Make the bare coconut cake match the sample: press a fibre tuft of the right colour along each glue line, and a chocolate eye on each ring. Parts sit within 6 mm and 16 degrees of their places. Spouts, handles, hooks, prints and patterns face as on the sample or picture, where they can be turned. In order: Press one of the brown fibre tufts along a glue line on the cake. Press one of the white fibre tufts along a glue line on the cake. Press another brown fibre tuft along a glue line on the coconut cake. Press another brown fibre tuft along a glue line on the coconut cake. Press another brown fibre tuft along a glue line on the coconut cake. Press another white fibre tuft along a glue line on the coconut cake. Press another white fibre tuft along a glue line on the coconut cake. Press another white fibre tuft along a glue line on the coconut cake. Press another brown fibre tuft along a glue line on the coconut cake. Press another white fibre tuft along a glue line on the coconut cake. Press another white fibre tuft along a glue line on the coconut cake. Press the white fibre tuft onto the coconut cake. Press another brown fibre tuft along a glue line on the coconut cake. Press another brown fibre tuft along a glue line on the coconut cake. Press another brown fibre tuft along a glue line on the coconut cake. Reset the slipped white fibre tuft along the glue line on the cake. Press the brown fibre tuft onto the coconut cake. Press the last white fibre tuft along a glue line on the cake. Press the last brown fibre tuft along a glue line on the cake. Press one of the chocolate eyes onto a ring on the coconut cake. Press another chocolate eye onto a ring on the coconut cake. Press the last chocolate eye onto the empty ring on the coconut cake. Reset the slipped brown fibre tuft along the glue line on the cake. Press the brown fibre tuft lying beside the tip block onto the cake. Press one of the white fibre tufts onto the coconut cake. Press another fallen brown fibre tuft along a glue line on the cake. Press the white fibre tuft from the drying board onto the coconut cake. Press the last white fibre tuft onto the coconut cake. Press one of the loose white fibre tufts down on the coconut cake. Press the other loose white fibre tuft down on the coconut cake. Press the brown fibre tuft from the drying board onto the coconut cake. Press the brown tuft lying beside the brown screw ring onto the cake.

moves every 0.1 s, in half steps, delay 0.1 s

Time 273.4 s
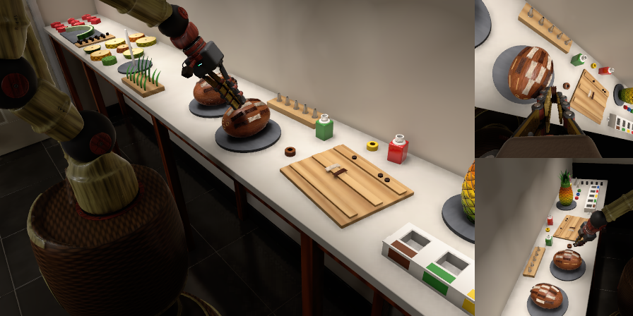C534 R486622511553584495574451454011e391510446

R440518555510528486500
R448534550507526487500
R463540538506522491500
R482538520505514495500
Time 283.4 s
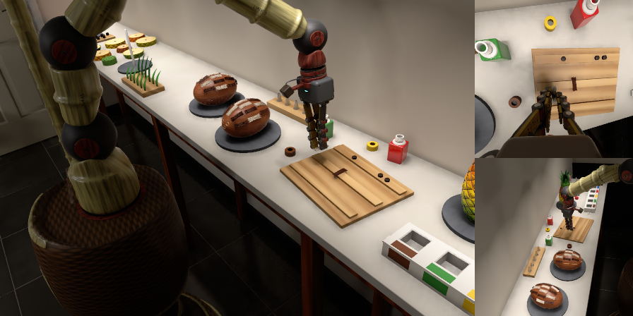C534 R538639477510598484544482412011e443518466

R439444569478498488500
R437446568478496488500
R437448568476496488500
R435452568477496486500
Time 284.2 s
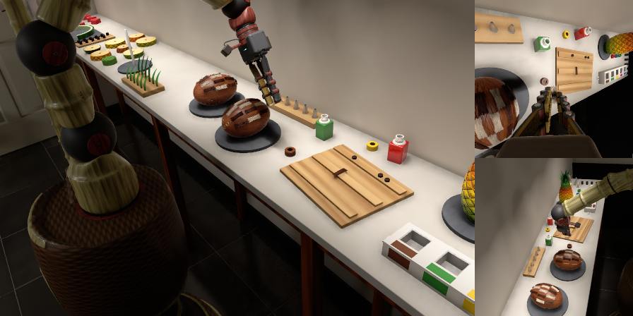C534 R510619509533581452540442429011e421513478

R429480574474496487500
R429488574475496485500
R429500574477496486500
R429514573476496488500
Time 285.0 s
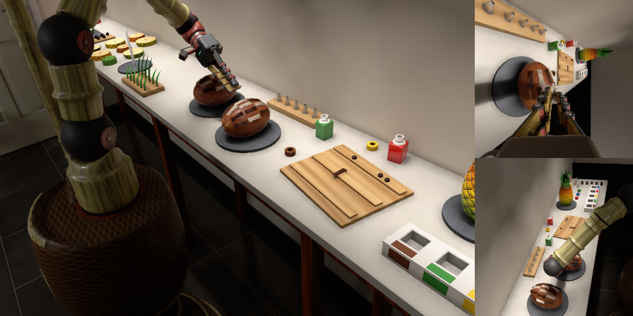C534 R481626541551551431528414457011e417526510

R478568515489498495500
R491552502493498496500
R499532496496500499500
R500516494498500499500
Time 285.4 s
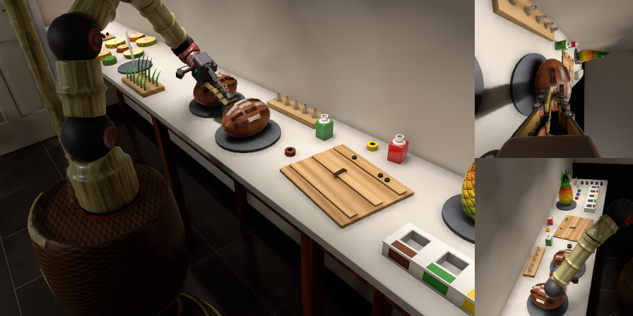C534 R479638543554544428525410464011e418535519

R502504494
hold
hold
R499498498
hold
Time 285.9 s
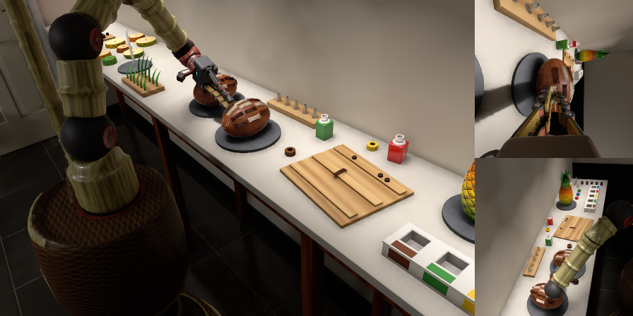C534 R479639543554544428525410464011e418535520

hold
hold
R500496494
hold
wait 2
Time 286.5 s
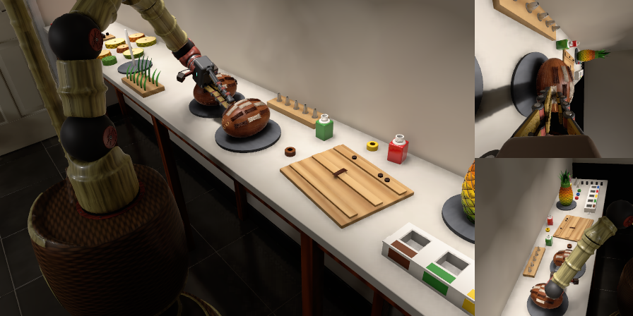C534 R479639542554544428525410464011e418535520

R504500491500498500500
R506502483500496500500
R506502483
R505500489
hold
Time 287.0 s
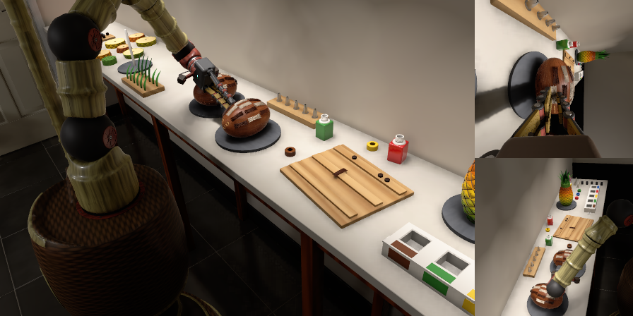C534 R480639540555544429526410464011e419535518

Re501510498
hold
hold
hold
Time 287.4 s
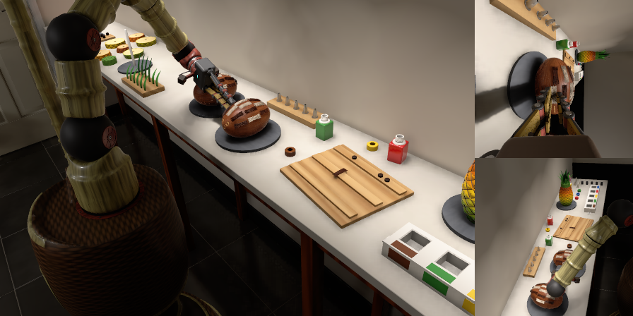C534 R480639540555544429526410464010e419535518

R501498496
R501498496500500500507
hold
hold
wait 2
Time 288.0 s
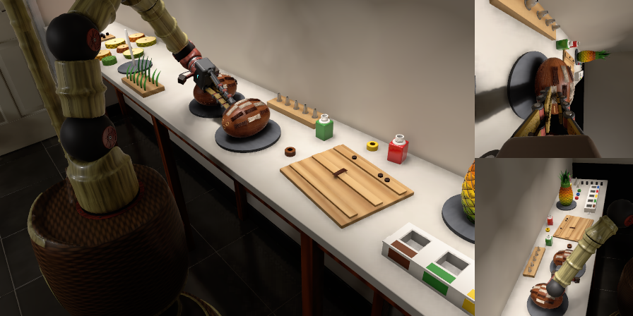C534 R480639540555544429526410465012e419535518

R501498496
hold
R499496498
hold
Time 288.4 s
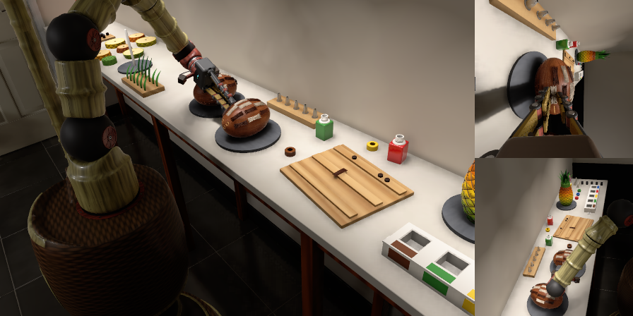C534 R480639540555544429526410465017e419535518

hold
R493492504
R489486510502500501500
R492470508504500501500
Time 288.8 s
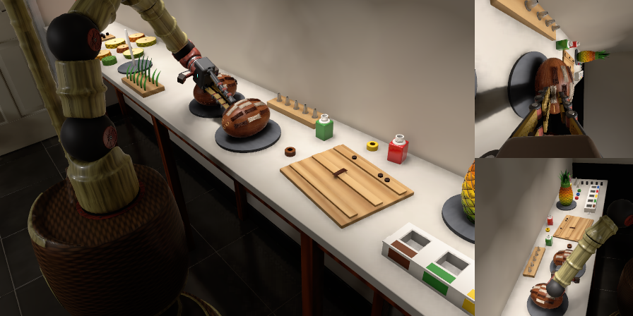C534 R480639541555544429526410464018e418535518

R498452499505500503504
R512436485511500507500
R527428468512502509500
R542428451515502512500
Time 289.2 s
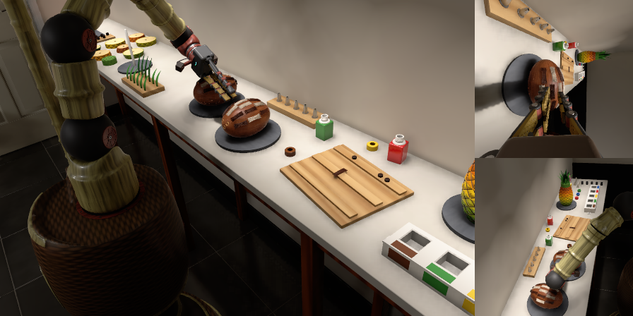C534 R482626539553551432530414458019e417526508

R551438439517502513500
R559452431519502513500
R563468425519502513500
R565482424521502514500
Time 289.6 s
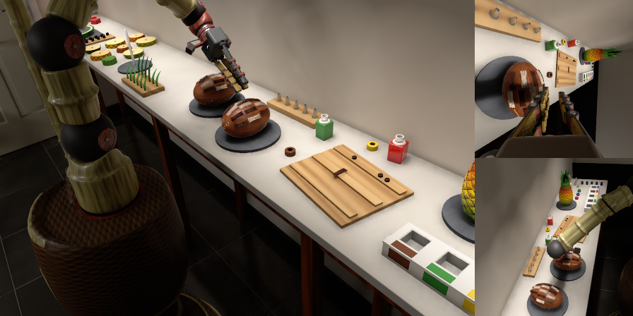C534 R493617527546564439537423448022e418517493

R568494423521502516500
R568504423523502516500
R566512422523502514500
R566518422523500514500
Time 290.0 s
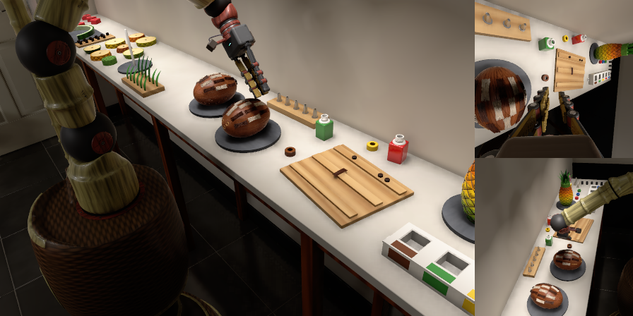C534 R509617508535580452545440434022e419512476

R565526424523500516500
R565530424525502517500
R563534425523502516500
R563538425523502514500
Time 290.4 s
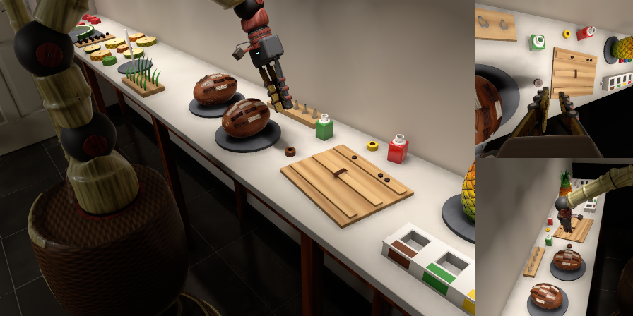C534 R524624492523591467551459424022e426512470

R560540427523502514500
R560544427521502514500
R560546429519500513500
R559548431517500513500
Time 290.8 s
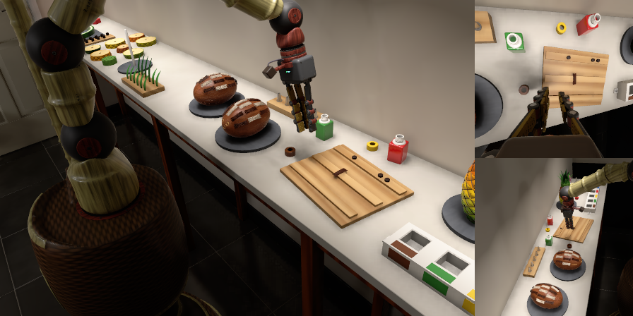C534 R537634476512598483553479418022e440515465

R555550432518502511500
R549550438516502510500
R543544447513500507500
R530536462507500504500
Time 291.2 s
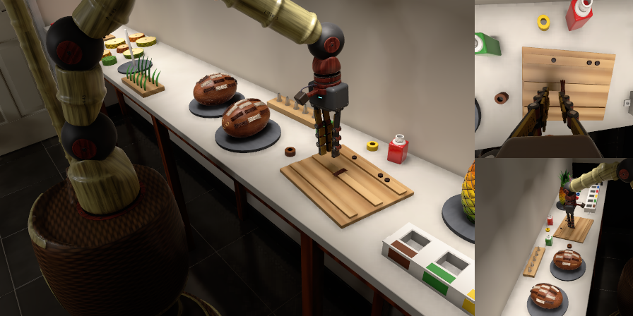C534 R549645463503600495554494416022e455523459

R516526477504500501500
R506514491502500501500
R501506498
hold
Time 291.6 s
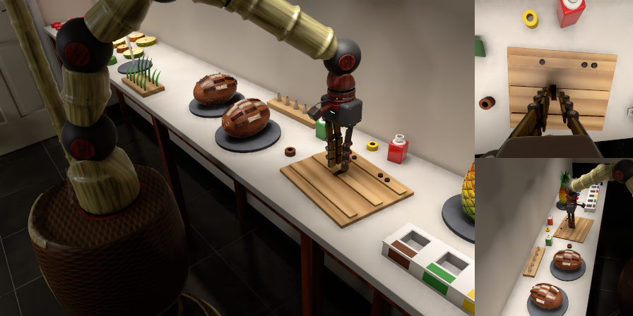C534 R551650460501600497554497416022e460526457

hold
hold
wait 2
R495496503
R495496505
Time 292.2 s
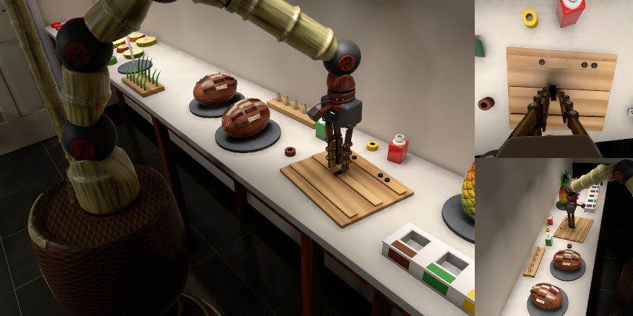C534 R551650460502600497553497416022e460526457

hold
hold
hold
R498506499500502500500
R496516499500504500500
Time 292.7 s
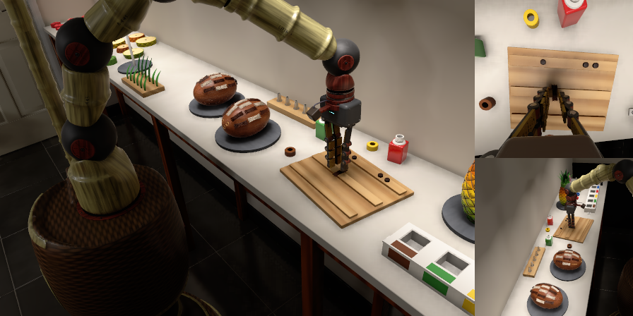C534 R551650460502600497553497415022e460526458

R496518499
R498510501
R498502501
hold
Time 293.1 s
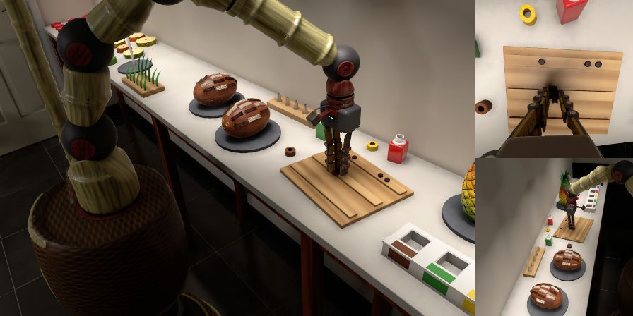C534 R551654460501600497552497415022e461527458

hold
R498498499500500500487
hold
hold
hold
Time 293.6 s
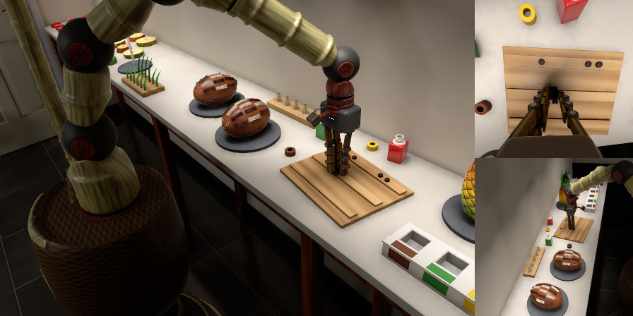C534 R551654460501600497552497415016e461528458

hold
hold
R498490501
R498482501
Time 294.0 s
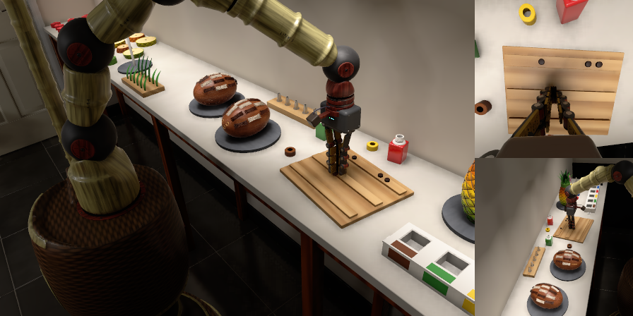C534 R551654460501600497552497415011e461528458

R490470506499500498500
R477458517496498493500
R463448530492496490500
R448446542491496487500
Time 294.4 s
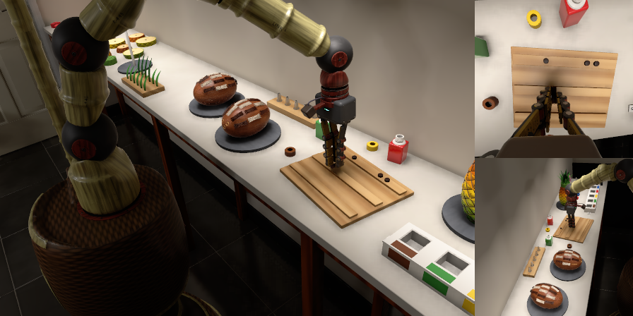C534 R547646463506600494553492416011e453522459

R439446550489494485500
R434446555488494484500
R431448557486492482500
R429450558485492479500
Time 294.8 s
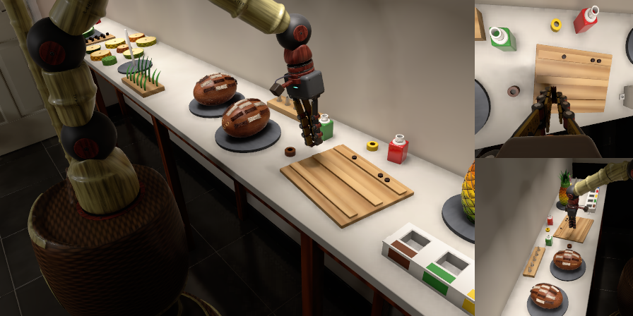C534 R533635475520597485555477420011e432513463

R429452558485492479500
R429454558485492479500
R427460557483492479500
R427462559483492477500
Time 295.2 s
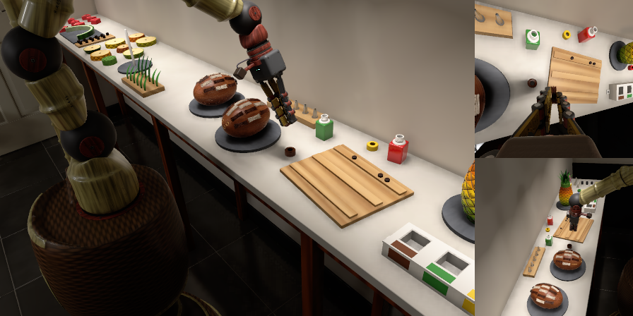C534 R518625488537589475554457428011e413510463

R425466559483492477500
R425470559483492477500
R424476561483492477500
R424480561483492479500
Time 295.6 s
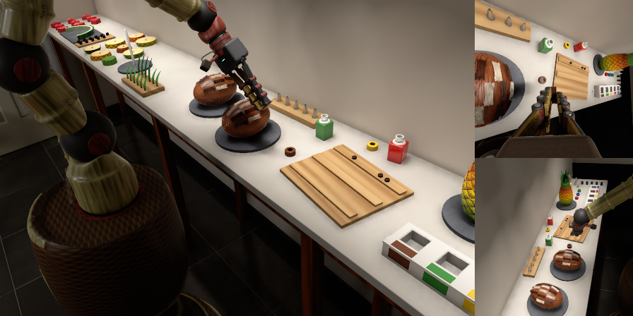C534 R501619502555576466548438438011e403510460

R424488561483492479500
R422498562483492479500
R422510562485492479500
R424520561485494479500
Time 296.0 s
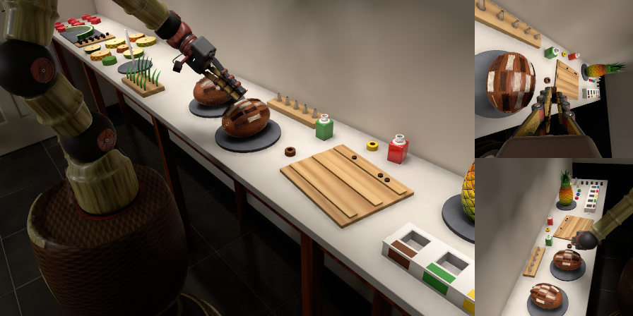C534 R484618517570561462540423450011e403512466

R430536556484494481500
R436552554486494484500
R447564544488496484500
R461570531489496487500
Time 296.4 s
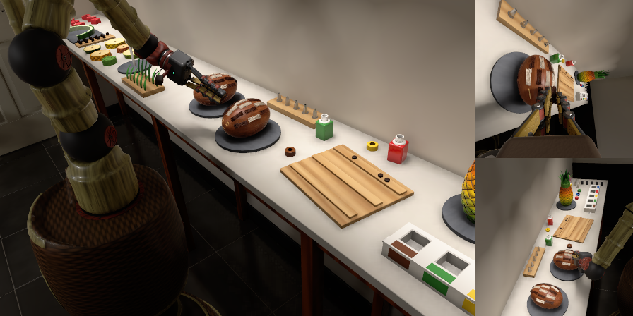C534 R472626528579547460531414460011e404517481

R477564517492496492500
R493548504495498495500
R501530498497500497500
R503514495
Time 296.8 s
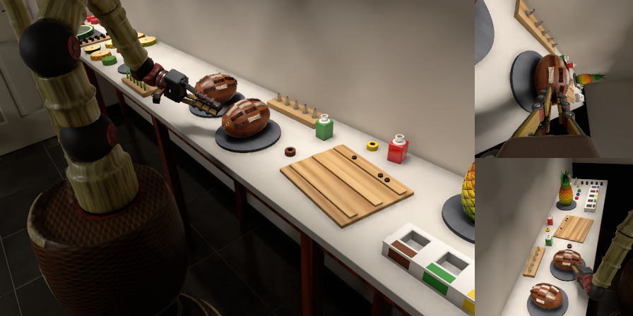C534 R468639532583538459525409466011e403527499

R503504497500500500500
R501500496
hold
hold
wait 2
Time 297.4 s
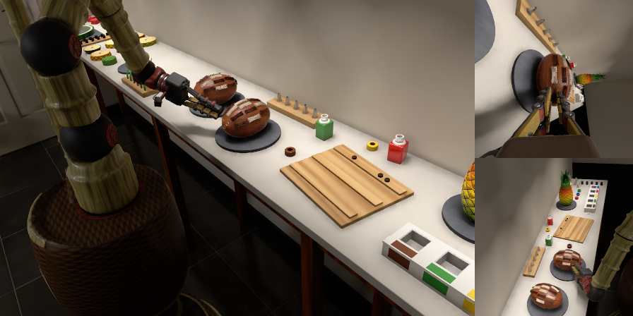C534 R469640532583538459525409466011e403528500

R502498494
Re499508489
hold
hold
R499496498
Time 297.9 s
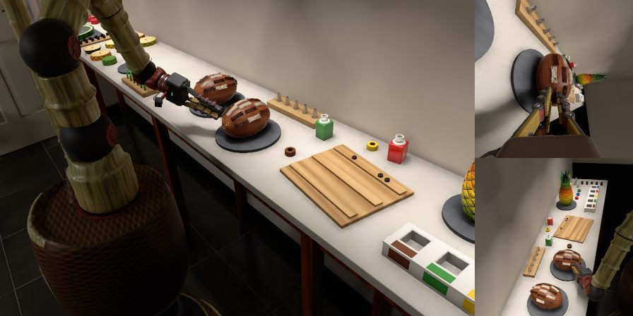C534 R469640531583538459525409466011e403528499

hold
R505500495
R512504493501500498500
R512504493
R508500494
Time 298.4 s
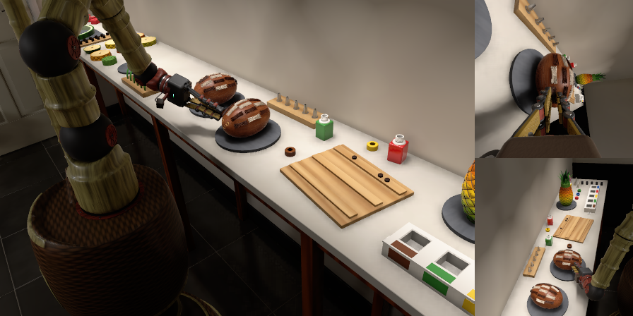C534 R471642530583538459525409466011e404529499

R503498497
hold
hold
R501498496
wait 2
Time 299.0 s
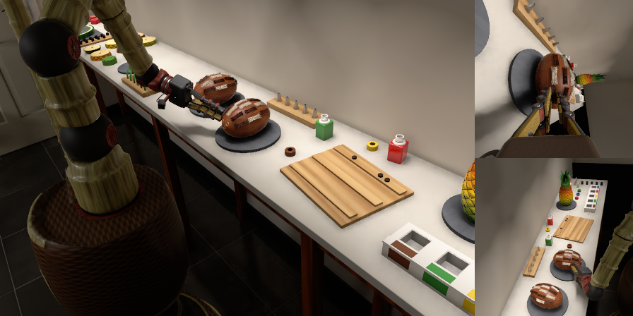C534 R471642530583538459524409466011e405529499

R501498496500500500507
hold
hold
hold
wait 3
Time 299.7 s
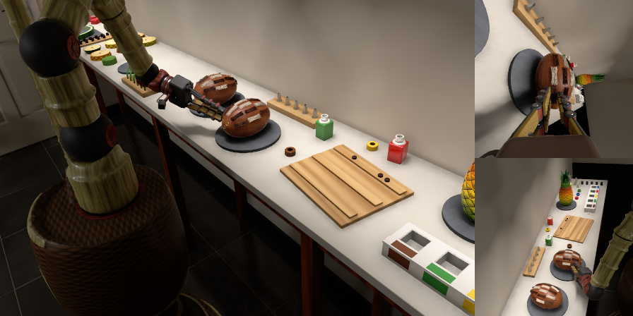C534 R472642530583538459524409466018e405529499

hold
hold
R499496498
hold
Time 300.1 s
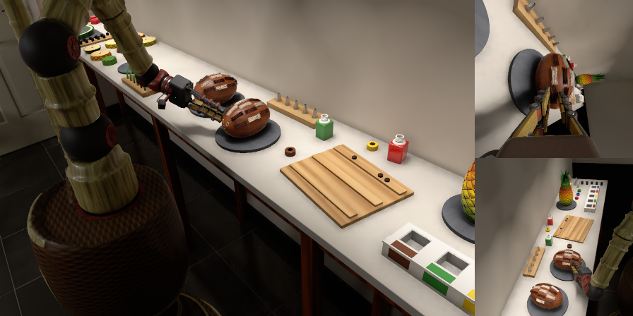C534 R472642530583538459525409466018e405529499

hold
R489492501
R480486505
R481470503503502505500
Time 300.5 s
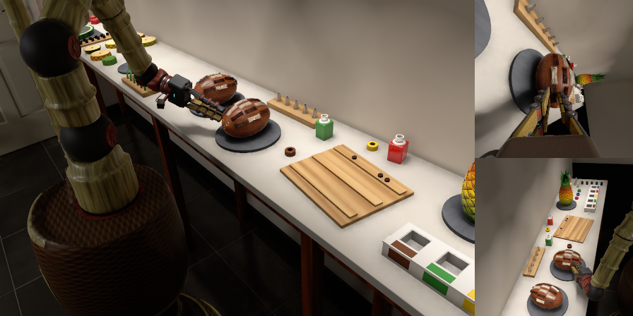C534 R469641531583538459525409466018e404529499

R487452495508504510500
R502434478512504516500
R516426461515506521500
R531428446518508525500
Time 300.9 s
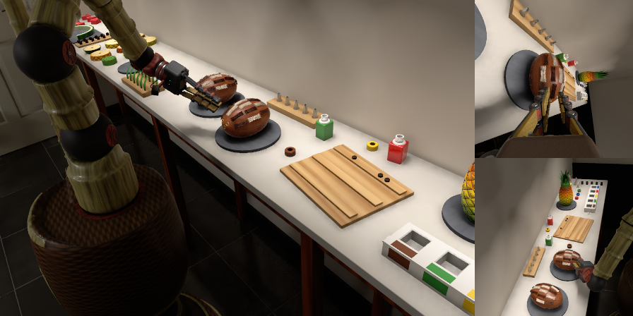C534 R469630529578548460532414460018e403522488

R541436438519510530500
R548450436519510530500
R550464435520510528500
R551478433520510528500
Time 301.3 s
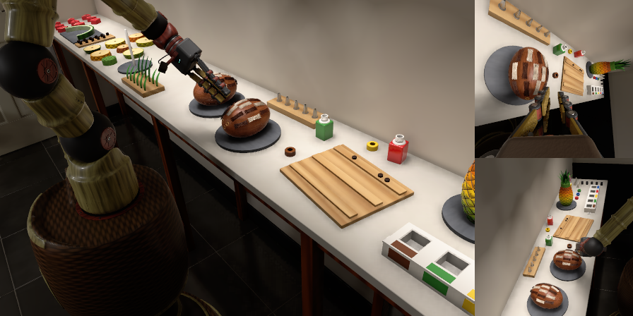C534 R480618514560572465547433443018e400511459

R551486431519510530500
R553492433519510530500
R553498433520510528500
R555506432520510528500
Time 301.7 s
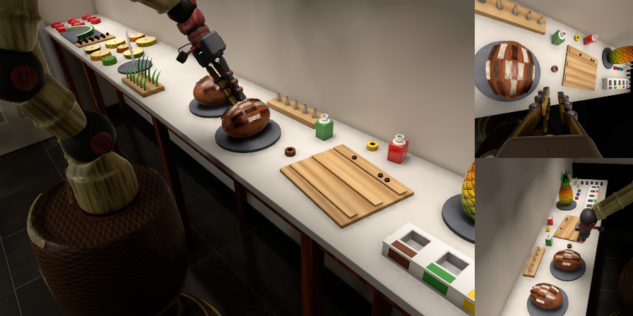C534 R491617499539588474556454430018e396508453

R556510428520510528500
R559518426520510528500
R559524424520508528500
R554530429516508525500
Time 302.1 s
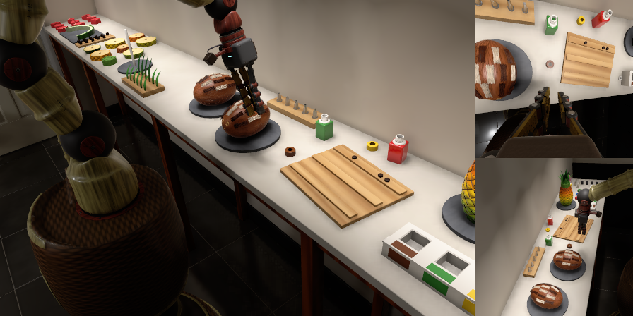C534 R504621484517598487558480421018e405507457

R548530436513506520500
R531528452509504515500
R516524471504504507500
R505516487501502502500
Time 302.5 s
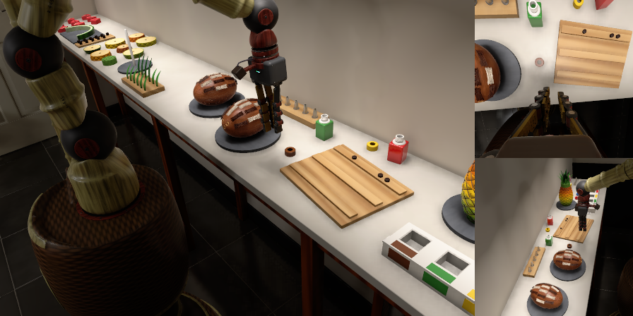C534 R512628474504600495556494417018e418509459

R501508496
hold
hold
hold
